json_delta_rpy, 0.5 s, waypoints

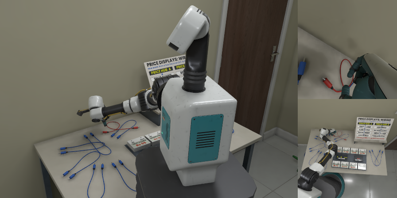R 204 -754 59, -35 0 -94, -1 -100 0, 9, tips 18 30 106, 18 64 108, 6 43 74, -10 40 66, -21 39 60. Base. Camera 291 712 899, -21 -88 -42, -98 22 2

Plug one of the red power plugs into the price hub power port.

{"arm": {"position": {"x": 22.6, "y": 15.2, "z": 16.1}, "rotation": {"roll": 0.1, "pitch": 0.1, "yaw": 0.0}, "grip": 0.10, "thumb": {"thumb_x": 0.0, "thumb_y": -0.1, "thumb_z": 0.4}, "index": {"index_x": -0.1, "index_y": 0.7, "index_z": -0.1}, "middle": {"middle_x": 0.0, "middle_y": 0.0, "middle_z": -0.2}, "ring": {"ring_x": 0.0, "ring_y": 0.2, "ring_z": -0.8}, "little": {"little_x": 0.2, "little_y": 0.2, "little_z": -1.0}}, "base": {"forward": 0.1, "left": 0.0, "turn_left": 0.0}}
